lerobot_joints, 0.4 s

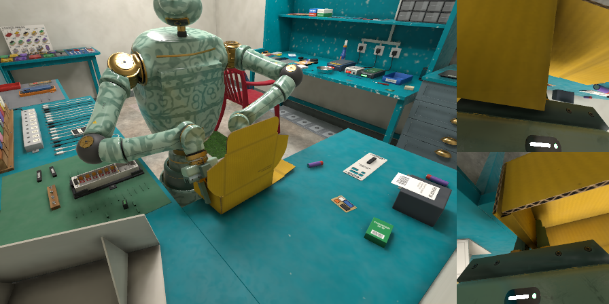R joints 58 41 -65 115 65 -103 97, 526 -179 33, 49 -1 -87, 1 100 0, 13. L joints 94 18 -118 110 53 -92 142, 529 49 31, 72 -2 -69, 0 100 -2, 2. Torso joints 272. Base. Camera 1037 -489 578, -68 51 -53, 60 80 -1
{"right_j1.pos": 57.7, "right_j2.pos": 41.1, "right_j3.pos": -64.7, "right_j4.pos": 115.2, "right_j5.pos": 65.1, "right_j6.pos": -103.0, "right_j7.pos": 96.9, "right_grip.pos": 12, "left_j1.pos": 94.1, "left_j2.pos": 17.6, "left_j3.pos": -117.6, "left_j4.pos": 110.2, "left_j5.pos": 53.2, "left_j6.pos": -92.4, "left_j7.pos": 141.9, "left_grip.pos": 2, "t1.pos": 272.4, "forward.pos": 0.0, "left.pos": 0.0, "turn_left.pos": 0.0}

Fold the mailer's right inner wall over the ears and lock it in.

{"right_j1.pos": 57.6, "right_j2.pos": 41.1, "right_j3.pos": -64.7, "right_j4.pos": 115.1, "right_j5.pos": 64.8, "right_j6.pos": -102.8, "right_j7.pos": 96.8, "right_grip.pos": 12, "left_j1.pos": 94.0, "left_j2.pos": 17.6, "left_j3.pos": -117.4, "left_j4.pos": 110.4, "left_j5.pos": 53.7, "left_j6.pos": -93.1, "left_j7.pos": 141.8, "left_grip.pos": 0, "t1.pos": 272.5, "forward.pos": 0.0, "left.pos": 0.0, "turn_left.pos": 0.0}
